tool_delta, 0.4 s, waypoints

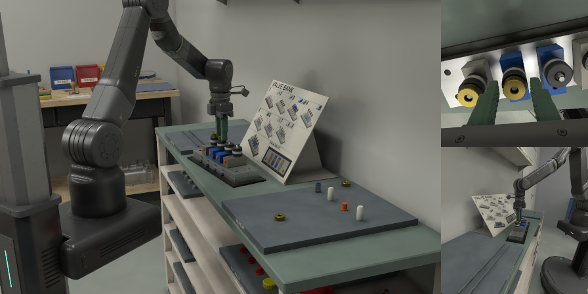R -8 435 1650, 0 100 -1, 35 -1 -94, 36. Base. Camera 548, -1 28 96, 100 3 0

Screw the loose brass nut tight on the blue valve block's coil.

R500500500500500495500 B500499500
